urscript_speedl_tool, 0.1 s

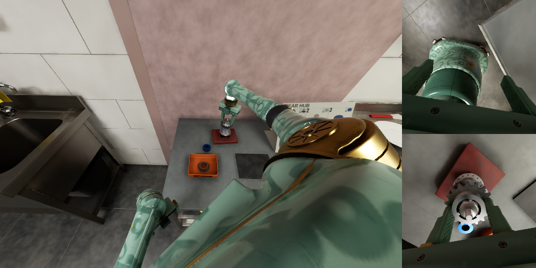R 159 540 613, 0 100 -1, 82 -1 -58, 49. L -150 652 119, 0 100 0, 73 0 69, 110. Base. Camera 695, 0 73 68, 100 0 0

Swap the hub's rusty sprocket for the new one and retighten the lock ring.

speedl(in_tool([0.006, -0.005, 0.027, 0.00, 0.00, 0.00]), a=5) # right
rq_move(165) # right
speedl(in_tool([0.000, 0.000, 0.000, 0.00, 0.00, 0.00]), a=5) # left
rq_move(0) # left
set_base([0.000, 0.000, 0.00])
